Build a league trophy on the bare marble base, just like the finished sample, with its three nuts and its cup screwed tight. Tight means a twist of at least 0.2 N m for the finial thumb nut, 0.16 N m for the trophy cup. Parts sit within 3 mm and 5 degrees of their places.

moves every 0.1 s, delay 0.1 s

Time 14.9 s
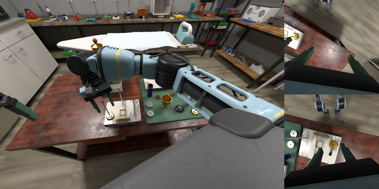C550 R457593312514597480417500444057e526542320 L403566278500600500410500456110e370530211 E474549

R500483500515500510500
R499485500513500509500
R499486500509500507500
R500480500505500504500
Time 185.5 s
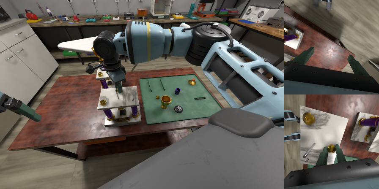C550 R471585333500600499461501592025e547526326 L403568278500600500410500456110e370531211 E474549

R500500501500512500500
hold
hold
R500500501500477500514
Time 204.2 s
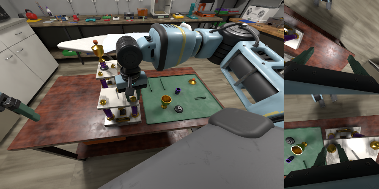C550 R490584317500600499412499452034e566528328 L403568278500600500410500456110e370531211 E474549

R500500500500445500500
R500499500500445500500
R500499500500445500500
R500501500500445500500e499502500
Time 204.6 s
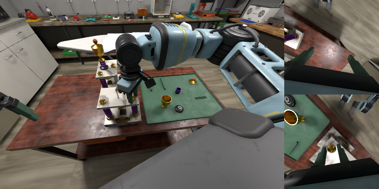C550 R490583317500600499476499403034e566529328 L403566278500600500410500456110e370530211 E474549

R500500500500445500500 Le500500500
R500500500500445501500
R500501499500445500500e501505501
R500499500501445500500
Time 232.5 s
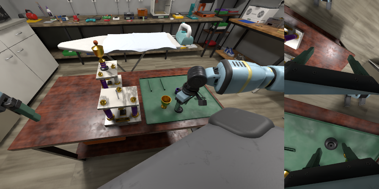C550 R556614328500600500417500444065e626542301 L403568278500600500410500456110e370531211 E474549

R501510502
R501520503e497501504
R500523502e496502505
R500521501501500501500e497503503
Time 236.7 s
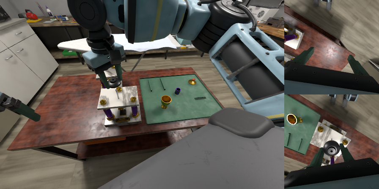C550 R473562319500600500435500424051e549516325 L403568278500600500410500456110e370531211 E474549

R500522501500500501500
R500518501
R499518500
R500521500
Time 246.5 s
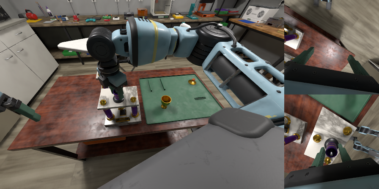C550 R473579319500600500576500435047e549528327 L403568278500600500410500456110e370531211 E474549

R500498500
R501486500
R503474501500499500526
R516471504500496500500
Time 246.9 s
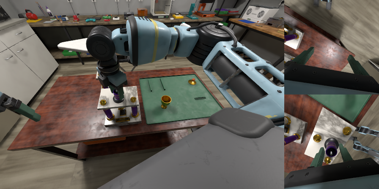C550 R473575319500600500576500435047e550525326 L403568278500600500410500456110e370531211 E474549

R531477507500493500500e529487501
R542497510500490500500
R546516511500489500500
R546525512500489500500
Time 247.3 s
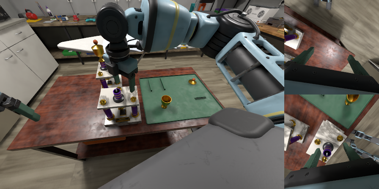C550 R487569323499600501583501445073e566524328 L403567278500600500410500456110e370531211 E474549

R546526512500488499500
R546526512500488499500e545515494
R546526512500489499500e547511490
R547527511500489499500
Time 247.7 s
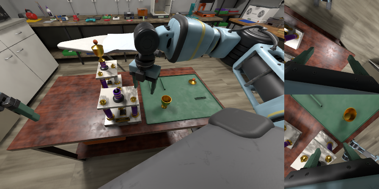C550 R508581328500600500592501460073e587531325 L403567278500600500410500456110e370530211 E474549

R547526511500489500500
R547527511499489500500
R543526512500489499500
R531527508500492499500
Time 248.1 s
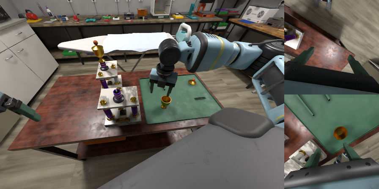C550 R528593333499600500597500476073e605538318 L403568278500600500410500456110e370531211 E474549

R516526504
R506516502500499500500
R502505501
hold
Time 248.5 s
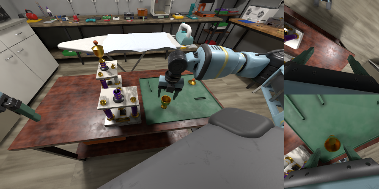C550 R534602335500600500598500482073e609541315 L403568278500600500410500456110e370531211 E474549

hold
R501511500
R502521499e500503500
R502524500
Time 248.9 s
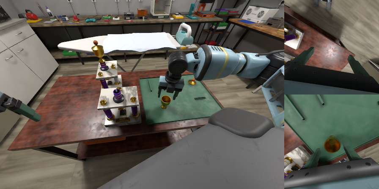C550 R535605335500600500598500482073e609542315 L403568278500600500410500456110e370531211 E474549

R501520500501500500500
R500513500
hold
hold
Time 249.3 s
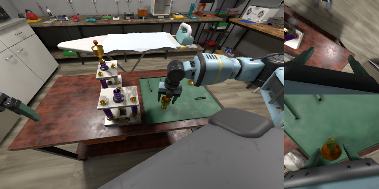C550 R535612335500600500598500482073e608543315 L403568278500600500410500456110e370531211 E474549

hold
R500500500500500500480
hold
hold
hold
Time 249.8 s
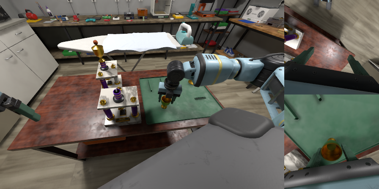C550 R535612335500600500598500482057e608543316 L403568278500600500410500456110e370531211 E474549

R500492500
R500479500500500500496
R498464500
R496453499500499500500
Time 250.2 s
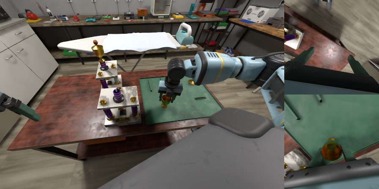C550 R535606334500600501598500482057e609541315 L403568278500600500410500456110e370531211 E474549

R489449497499495500500
R478451494499491500500e481481511
R468457492500487499500e470480516
R461465491500484499500e464482517
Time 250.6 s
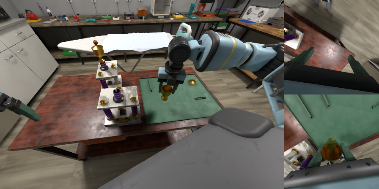C550 R528584333500600500600500491057e601533319 L403568278500600500410500456110e370531211 E474549

R457470490500482500500e460485517
R455471490500482500500e457485514
R455473489500481500500e456484511
R455472489500481500500
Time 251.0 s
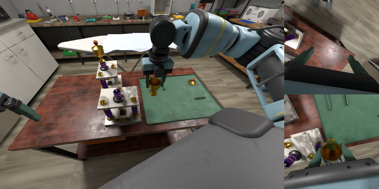C550 R509571328501600500598499518057e583525325 L403568278500600500410500456110e370531211 E474549

R455472488499481500500
R456472489500482501500
R456473489500482501500
R455473489500481500500e453482495
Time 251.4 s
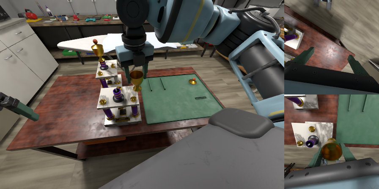C550 R490558323500600500589500546057e562518326 L403567278500600500410500456110e370531211 E474549

R459475490500483500500e458477491
R467480492500486500500e468477489
R479487495500491500500e480487492
R491493498e492493496
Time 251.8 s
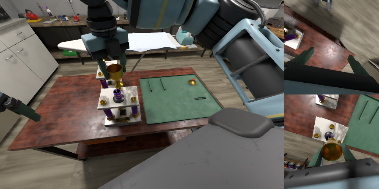C550 R474549320501600500576499566057e547511323 L403568278500600500410500456110e370531211 E474549

R498499500500499501500
hold
hold
R501510500
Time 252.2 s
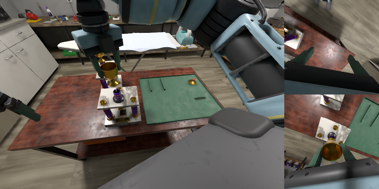C550 R472548319500600500574500567057e547511322 L403568278500600500410500456110e370531211 E474549

R502520501500500501500
R501521501
R501517501
R500514500
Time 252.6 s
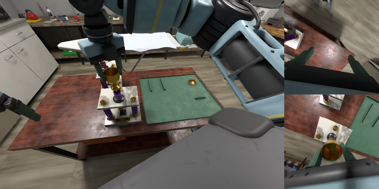C550 R473555320499600500574501567057e548515324 L403568278500600500410500456110e370531211 E474549

R500510500500504500500
R500506500500522500500e500496499
R500502501500541500500
R500502501500550500500
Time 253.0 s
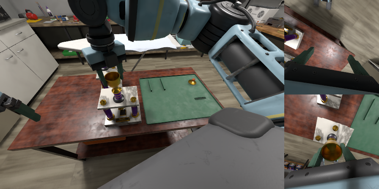C549 R473559320499600500587501549057e549515324 L403568278500600500410500456110e370531212 E474549

R500502501500552500500e501493498
R500502501499552500500
R500502501499553500500e499491497
R500502501500553500500
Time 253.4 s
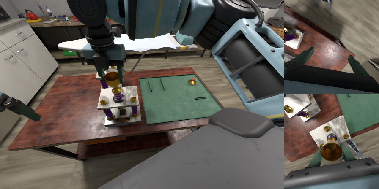C549 R473559320499600500596501474057e549512323 L403568278500600500410500456110e370531212 E474549

R500502501500552499500
R500502501499552500500e500491497
R500502501499552500500
R500502501500553500500e500490496
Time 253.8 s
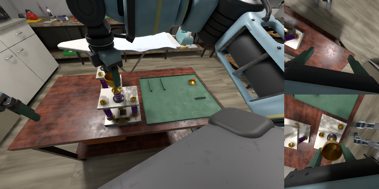C549 R472559320499600500549500413056e549508322 L403568278500600500410500456110e370531212 E474549

R500502501500553500500
R500502501499552500500e500491496
R500502501499552500500
R500502501500552500500e500489495
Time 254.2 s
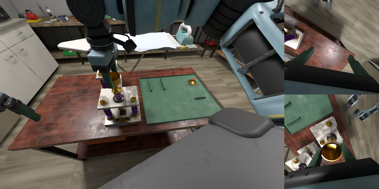C549 R472559320500600500474500404056e549504320 L403568278500600500410500456110e370531212 E474549

R500502501500552500500
R501502501499552500500e499488494
R501501501499552500500
R500501501500553500500
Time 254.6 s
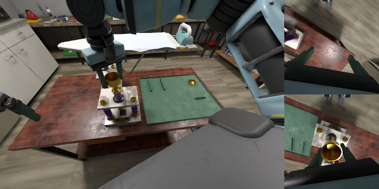C549 R473559320500600499413499450056e549499318 L403568278500600500410500456110e370531211 E474549

R500501501500552500500e498487492
R500501501500552500500
R500501501500551500500e499487491
R501501501500551500500e500494496
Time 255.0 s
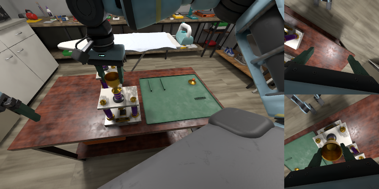C549 R473559320500600499404500527056e549493314 L403568278500600500410500456110e370531212 E474549

R500501501500550500500
R500501501500550500500
R500501501500548501500
R500501501500532500500
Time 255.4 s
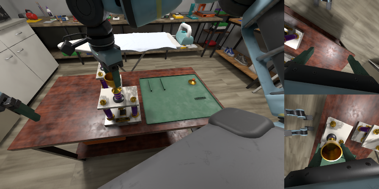C549 R473559319500600499449501586056e548491312 L403568278500600500410500456110e370531212 E474549

R500501502500512500500
hold
hold
R500501501500477500514e503513510
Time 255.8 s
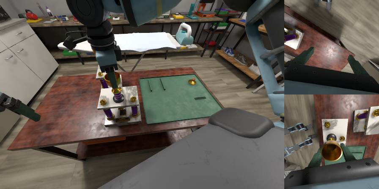C549 R473559320500600499466501594056e548490312 L403568278500600500410500456110e370531212 E474549

R500501500500455500509
R500501500500447500500
R500500500501446500500e502513508
R500500500501446500500
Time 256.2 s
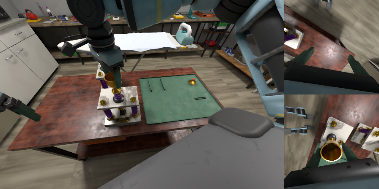C550 R473559319500600499417500556065e549498317 L403568278500600500410500456110e370531211 E474549

R500500499500446500500e500511506
R500500500500446500500
R500500500500446500500
R500500500500447500500e499510505
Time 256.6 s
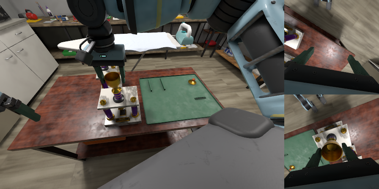C550 R473559319499600499403499477065e550503320 L403568278500600500410500456110e370531211 E474549

R500500500500447500500
R500500500501446500500
R500501500501446500500e499510504
R500500500501447499500
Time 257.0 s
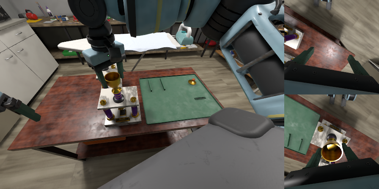C550 R473559320499600500450499413065e550508322 L403568278500600500410500456110e370531211 E474549

R500500500500447499500
R500501500500446500500e499503501
R500500500500446500500
R500499499500446500500e499506502
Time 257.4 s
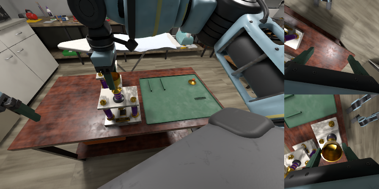C550 R473559320500600500529500404065e549510323 L403568278500600500410500456110e370531211 E474549

R500500500500447500500
R500500501501447500500e500506502
R500501500500446500500
R500500499500446500500
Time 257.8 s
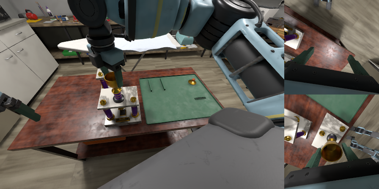C550 R473559320500600500589500455065e549514324 L403568278500600500410500456110e370531211 E474549

R500500500500446500500e498508502
R500500500501446500500
R499500500500447501500e498504501
R500500499500447500500
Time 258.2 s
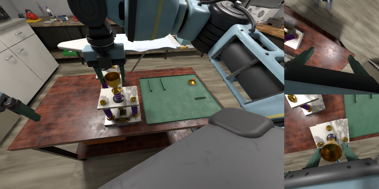C550 R473559319500600500594500535065e548517325 L403568278500600500410500456110e370531211 E474549

R500500500500447500500
R500500500500446500500e498506501
R500500500500453500488
R500500500501492500500
